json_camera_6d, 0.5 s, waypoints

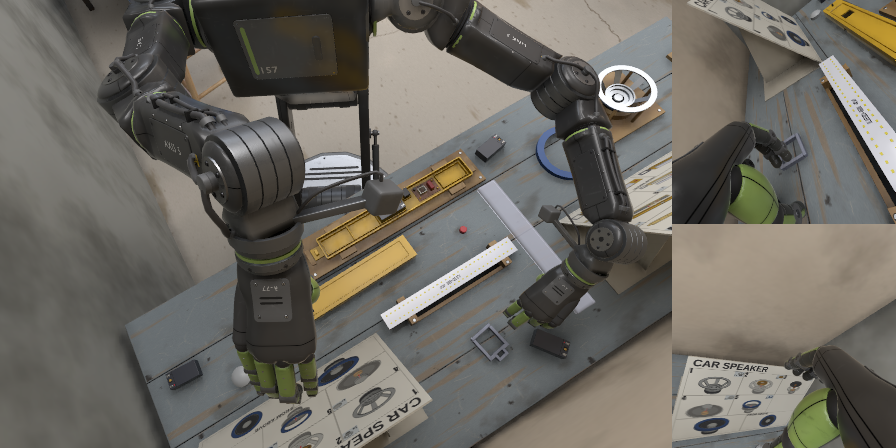R -33 122 482, 9 36 93, 0 93 -37, 96, tips 15 -12 123, 21 106 124, 4 106 125, -13 107 122, -28 104 102. L 366 158 844, 7 38 92, 75 -63 20, 47, tips 15 -16 124, 24 -77 126, 6 -78 126, -10 -40 66, -21 -39 60. Base. Camera 951, -8 -37 -93
{"right": {"position": [-0.033, 0.122, 0.482], "rotation": [0.996, -0.035, -0.079, 0.003, 0.931, -0.366], "gripper": 0.096, "thumb": [0.015, -0.012, 0.123], "index": [0.021, 0.106, 0.124], "middle": [0.004, 0.106, 0.125], "ring": [-0.013, 0.107, 0.122], "little": [-0.028, 0.104, 0.102]}, "left": {"position": [0.366, 0.158, 0.844], "rotation": [-0.661, -0.677, 0.325, 0.747, -0.633, 0.202], "gripper": 0.047, "thumb": [0.015, -0.016, 0.124], "index": [0.024, -0.077, 0.126], "middle": [0.006, -0.078, 0.126], "ring": [-0.010, -0.040, 0.066], "little": [-0.021, -0.039, 0.060]}, "base": [0.000, 0.000, 0.000]}

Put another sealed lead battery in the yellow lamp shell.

{"right": {"position": [-0.033, 0.122, 0.482], "rotation": [0.996, -0.035, -0.079, 0.004, 0.930, -0.366], "gripper": 0.096, "thumb": [0.015, -0.012, 0.123], "index": [0.021, 0.106, 0.124], "middle": [0.004, 0.106, 0.125], "ring": [-0.013, 0.107, 0.122], "little": [-0.028, 0.104, 0.102]}, "left": {"position": [0.429, 0.226, 0.839], "rotation": [-0.903, -0.362, 0.233, 0.422, -0.851, 0.311], "gripper": 0.047, "thumb": [0.015, -0.016, 0.125], "index": [0.023, -0.077, 0.126], "middle": [0.006, -0.078, 0.125], "ring": [-0.010, -0.040, 0.065], "little": [-0.021, -0.040, 0.060]}, "base": [0.000, 0.000, 0.000]}
